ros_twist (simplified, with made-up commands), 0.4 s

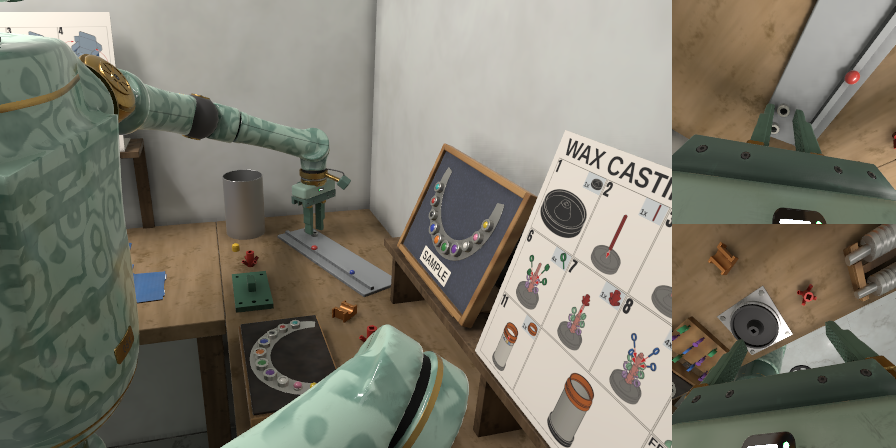R 456 -341 962, 0 0 -100, -8 -100 0, 110. L 383 658 852, 1 -1 -100, -67 -74 0, 27. Base. Camera 417 -593 1394, 2 92 -39, 100 -1 1

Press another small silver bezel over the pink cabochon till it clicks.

right_twist: {linear: {x: 0.000, y: 0.000, z: 0.000}, angular: {x: 0.00, y: 0.00, z: 0.00}}
right_gripper: {position: 0.110}
left_twist: {linear: {x: -0.001, y: 0.000, z: -0.018}, angular: {x: 0.00, y: 0.00, z: 0.00}}
left_gripper: {position: 0.027}
cmd_vel: {linear: {x: 0.000, y: 0.000}, angular: {z: 0.000}}
